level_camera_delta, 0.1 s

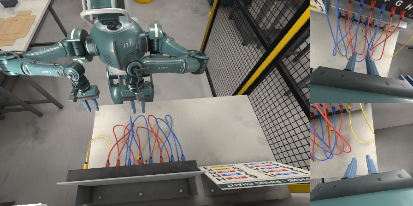R -324 668 351, 8 94 -34, -99 2 -16, 28. L -85 594 304, 2 93 -35, -100 -2 -8, 28. Base. Camera 887, -2 87 49, 100 2 0

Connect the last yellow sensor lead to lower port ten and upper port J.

R504499505501499502500 L500500500500500500500 B500500500
